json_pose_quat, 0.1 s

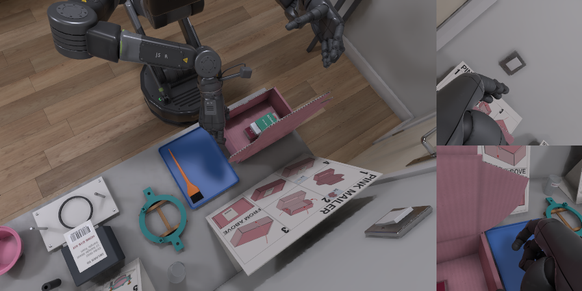R 622 -145 129, 23 31 -92, 77 -63 -2, 37, tips 15 11 113, 15 83 114, 6 44 74, -10 40 66, -21 39 59. L 606 51 403, 34 -94 5, -94 -34 0, 96, tips 15 12 123, 21 -106 124, 4 -106 125, -13 -107 122, -28 -104 102. Base. Camera 822 -371 851, -22 23 -95, 50 86 9
{"right": {"position": [0.622, -0.145, 0.129], "rotation": [0.094, -0.887, -0.417, -0.176], "gripper": 0.037, "thumb": [0.015, 0.011, 0.113], "index": [0.015, 0.083, 0.114], "middle": [0.006, 0.044, 0.074], "ring": [-0.010, 0.040, 0.066], "little": [-0.021, 0.039, 0.059]}, "left": {"position": [0.606, 0.051, 0.403], "rotation": [0.416, 0.562, -0.396, 0.595], "gripper": 0.096, "thumb": [0.015, 0.012, 0.123], "index": [0.021, -0.106, 0.124], "middle": [0.004, -0.106, 0.125], "ring": [-0.013, -0.107, 0.122], "little": [-0.028, -0.104, 0.102]}, "base": [0.000, 0.000, 0.000]}

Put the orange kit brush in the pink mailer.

{"right": {"position": [0.629, -0.192, 0.124], "rotation": [0.076, -0.921, -0.338, -0.177], "index": [0.016, 0.082, 0.114], "little": [-0.021, 0.040, 0.060]}}
